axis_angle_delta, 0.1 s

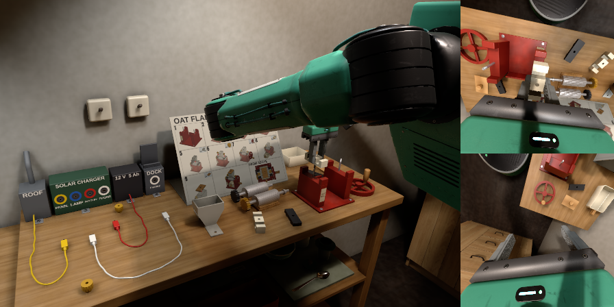R 579 -305 1193, 0 0 -100, 76 65 0, 100. L 546 5 1016, 0 -1 -100, -17 99 0, 27. Base. Camera -281 598 1447, 86 -31 -40, -32 -95 3

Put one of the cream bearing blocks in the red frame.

right position: 0.0 0.0 0.0; rotation: -0.39 0.09 0.91 0.1
left position: 0.0 0.0 -0.6; rotation: 0.64 0.77 0.00 0.6; gripper: 1.7
base: 0.0 0.0 0.0
